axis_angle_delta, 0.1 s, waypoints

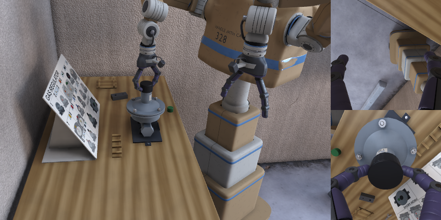R 428 -140 201, 0 0 -100, 99 11 0, 45, tips 0 -31 136, 0 30 139. L 398 295 321, 0 0 -100, 0 -100 0, 126, tips 0 75 146, 0 -74 147. Base. Camera 1068 724 714, -57 -66 -49, -77 63 5

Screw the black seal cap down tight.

right position: -0.1 0.0 0.1; rotation: -0.02 0.03 1.00 2.0; gripper: 3.0; thumb: 0.0 1.2 -0.4; index: 0.0 -1.9 -0.6
left position: 0.0 0.0 0.0; rotation: 0.58 -0.81 0.07 0.1
base: 0.0 -0.1 0.1
